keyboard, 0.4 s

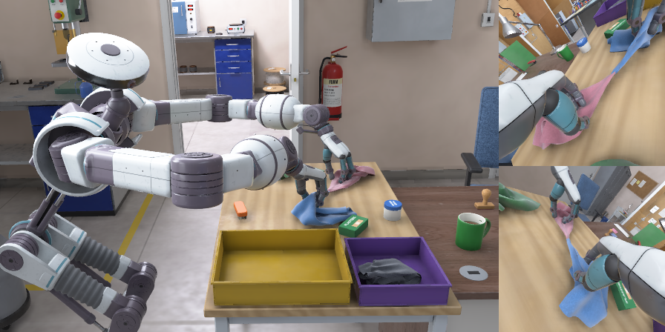R 184 718 1458, 8 100 4, 88 -9 47, 0, tips 34 61 148, 29 87 156, 5 60 154. L 310 737 1718, 2 100 -1, -68 3 73, 25, tips 23 -37 152, 31 -83 154, 6 -82 152. Base. Camera 757, -1 37 93, 100 3 0

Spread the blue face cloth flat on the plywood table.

R> a6 s9 index -1 -1 0 L> z7
